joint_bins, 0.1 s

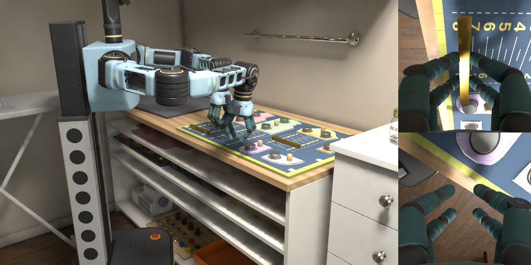R joints 84 55 -86 99 93 -92 73, 467 -242 83, -10 6 -99, 87 -47 -12, 22, tips 18 -19 131, 19 19 131, -19 19 131, -19 -19 131. L joints 82 4 -86 82 82 -93 -73, 437 -65 76, 0 0 -100, 87 49 0, 7, tips 19 11 130, 19 -12 130, -19 -12 131, -19 12 131. Torso joints 593. Base. Camera 245 -1482 506, 7 95 -31, 100 -8 -4

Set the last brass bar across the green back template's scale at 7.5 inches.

128 128 128 128 128 128 128 50 128 128 128 128 128 128 128 128 128 128 128 128 124 128 126 126 125 131 127 0 128 128 128 128 128 128 128 128 128 128 128 128 128 128 128 128
